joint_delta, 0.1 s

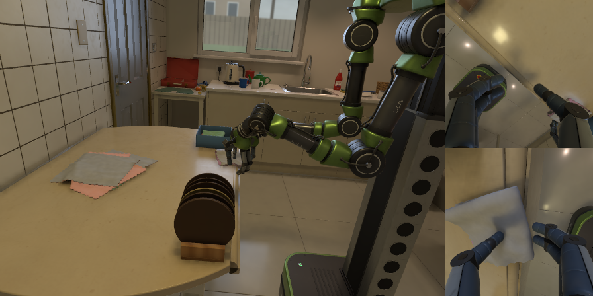R joints 14 -12 99 38 -34 135, 519 -271 786, 36 6 -93, -92 -14 -37, 46, tips 0 -33 146, 12 30 146, -12 30 146. L joints -7 5 106 30 -74 141, 549 93 908, 9 -10 -99, 66 -74 14, 50, tips 0 34 145, 12 -33 146, -12 -33 147. Torso joints 656. Base. Camera 566 1030 1342, 4 -93 -36, -100 -6 6

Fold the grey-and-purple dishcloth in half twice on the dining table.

R514468471753596256498t500501500i500501500m500500500 L500500500500500500501t500500500i500500500m500500500 B500500500
